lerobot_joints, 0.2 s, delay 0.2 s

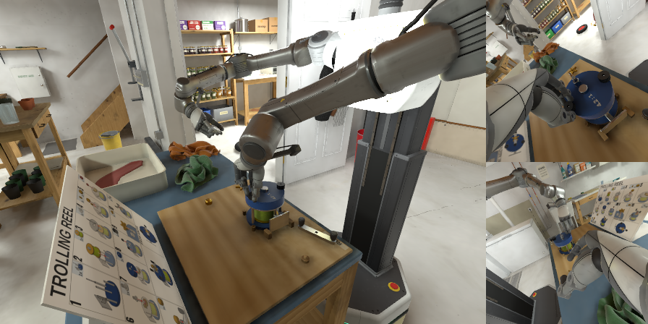R joints 54 66 -61 79 147 -81 -30, 537 -293 212, -71 41 -57, 50 87 0, 21, tips 15 24 122, 17 77 124, 7 47 80, -11 43 71. L joints 83 47 -98 100 118 -34 -48, 592 60 131, -1 0 -100, 13 99 0, 20, tips 16 -32 134, 26 -68 136, 7 -69 136, -11 -44 71. Torso joints 802. Base. Camera 852 558 498, -39 -82 -43, -89 44 -4
{"right_j1.pos": 54.5, "right_j2.pos": 66.0, "right_j3.pos": -60.8, "right_j4.pos": 78.6, "right_j5.pos": 147.3, "right_j6.pos": -80.6, "right_j7.pos": -30.1, "right_grip.pos": 21, "right_thumb_x.pos": 15.4, "right_thumb_y.pos": 24.5, "right_thumb_z.pos": 122.0, "right_index_x.pos": 16.9, "right_index_y.pos": 77.1, "right_index_z.pos": 123.8, "right_middle_x.pos": 6.7, "right_middle_y.pos": 47.1, "right_middle_z.pos": 79.9, "right_ring_x.pos": -10.9, "right_ring_y.pos": 43.3, "right_ring_z.pos": 71.3, "left_j1.pos": 83.4, "left_j2.pos": 46.6, "left_j3.pos": -97.9, "left_j4.pos": 99.9, "left_j5.pos": 118.2, "left_j6.pos": -34.0, "left_j7.pos": -48.2, "left_grip.pos": 20, "left_thumb_x.pos": 15.5, "left_thumb_y.pos": -32.1, "left_thumb_z.pos": 134.1, "left_index_x.pos": 26.0, "left_index_y.pos": -68.4, "left_index_z.pos": 135.6, "left_middle_x.pos": 6.6, "left_middle_y.pos": -68.7, "left_middle_z.pos": 135.5, "left_ring_x.pos": -10.6, "left_ring_y.pos": -43.6, "left_ring_z.pos": 70.9, "t1.pos": 802.0, "forward.pos": 0.0, "left.pos": 0.0, "turn_left.pos": 0.0}

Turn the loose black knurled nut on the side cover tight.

{"right_j1.pos": 54.4, "right_j2.pos": 66.0, "right_j3.pos": -60.8, "right_j4.pos": 78.4, "right_j5.pos": 147.3, "right_j6.pos": -80.7, "right_j7.pos": -30.2, "right_grip.pos": 21, "right_thumb_x.pos": 15.9, "right_thumb_y.pos": 24.3, "right_thumb_z.pos": 122.1, "right_index_x.pos": 17.0, "right_index_y.pos": 77.4, "right_index_z.pos": 123.8, "right_middle_x.pos": 6.7, "right_middle_y.pos": 47.1, "right_middle_z.pos": 80.0, "right_ring_x.pos": -10.9, "right_ring_y.pos": 43.9, "right_ring_z.pos": 71.2, "left_j1.pos": 78.9, "left_j2.pos": 43.4, "left_j3.pos": -89.1, "left_j4.pos": 92.2, "left_j5.pos": 123.0, "left_j6.pos": -49.9, "left_j7.pos": -66.8, "left_grip.pos": 3, "left_thumb_x.pos": 16.5, "left_thumb_y.pos": -45.1, "left_thumb_z.pos": 131.1, "left_index_x.pos": 24.6, "left_index_y.pos": -64.0, "left_index_z.pos": 133.5, "left_middle_x.pos": 6.6, "left_middle_y.pos": -64.2, "left_middle_z.pos": 133.2, "left_ring_x.pos": -10.6, "left_ring_y.pos": -43.6, "left_ring_z.pos": 66.2, "t1.pos": 802.2, "forward.pos": 0.0, "left.pos": 0.0, "turn_left.pos": 0.0}
